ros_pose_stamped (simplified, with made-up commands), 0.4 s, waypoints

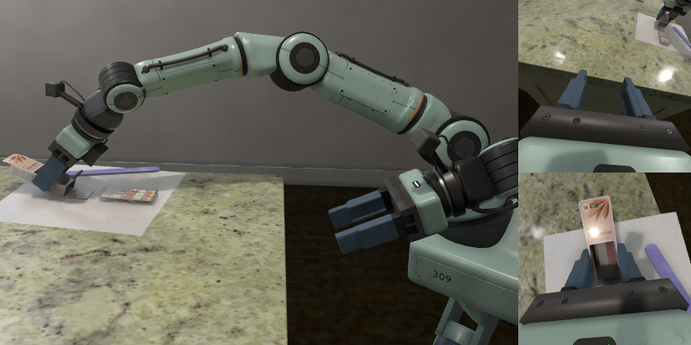R 460 -683 32, 35 -55 -76, -85 -53 0, 41. L 340 -150 77, 61 -68 -40, -75 -67 0, 56. Camera 907 182 429, -70 -60 -39, -65 76 2
right_pose: {position: {x: 0.4605, y: -0.6827, z: 0.0320}, orientation: {x: 0.821, y: -0.452, z: 0.306, w: 0.169}}
right_gripper: {position: 0.0405}
left_pose: {position: {x: 0.3398, y: -0.1502, z: 0.0772}, orientation: {x: 0.764, y: -0.342, z: 0.500, w: 0.224}}
left_gripper: {position: 0.0559}

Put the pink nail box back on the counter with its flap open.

right_pose: {position: {x: 0.4622, y: -0.6834, z: 0.0341}, orientation: {x: 0.820, y: -0.452, z: 0.307, w: 0.170}}
right_gripper: {position: 0.0381}
left_pose: {position: {x: 0.3409, y: -0.1474, z: 0.0769}, orientation: {x: 0.765, y: -0.339, z: 0.501, w: 0.222}}
